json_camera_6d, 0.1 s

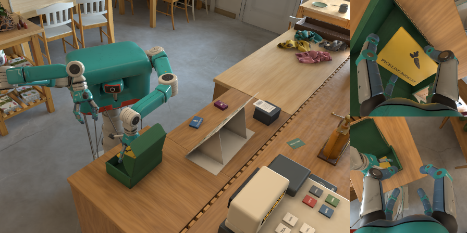R -371 9 1331, 18 96 21, -93 10 36, 63, tips 0 -38 123, 38 0 123, 0 38 123, -38 0 123. L -206 169 1489, -5 78 62, -80 -41 44, 80, tips 0 48 123, 77 0 121, 0 -45 123, -85 0 117. Base. Camera 1973, 5 -78 -63
{"right": {"position": [-0.371, 0.009, 1.331], "rotation": [-0.325, 0.258, -0.910, -0.929, 0.095, 0.359], "gripper": 0.063, "thumb": [0.000, -0.038, 0.123], "index": [0.038, 0.000, 0.123], "middle": [0.000, 0.038, 0.123], "ring": [-0.038, 0.000, 0.123]}, "left": {"position": [-0.206, 0.169, 1.489], "rotation": [-0.602, 0.474, -0.642, -0.797, -0.409, 0.445], "gripper": 0.080, "thumb": [0.000, 0.048, 0.123], "index": [0.077, 0.000, 0.121], "middle": [0.000, -0.045, 0.123], "ring": [-0.085, 0.000, 0.117]}, "base": [0.000, 0.000, 0.000]}

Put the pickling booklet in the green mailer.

{"right": {"position": [-0.371, 0.009, 1.331], "rotation": [-0.325, 0.258, -0.910, -0.929, 0.095, 0.358], "gripper": 0.063, "thumb": [0.000, -0.038, 0.123], "index": [0.039, 0.000, 0.123], "middle": [0.000, 0.038, 0.123], "ring": [-0.038, 0.000, 0.123]}, "left": {"position": [-0.201, 0.206, 1.512], "rotation": [-0.602, 0.473, -0.643, -0.797, -0.407, 0.446], "gripper": 0.066, "thumb": [0.000, 0.042, 0.123], "index": [0.077, 0.000, 0.121], "middle": [0.000, -0.035, 0.122], "ring": [-0.085, 0.000, 0.118]}, "base": [0.000, 0.000, 0.000]}
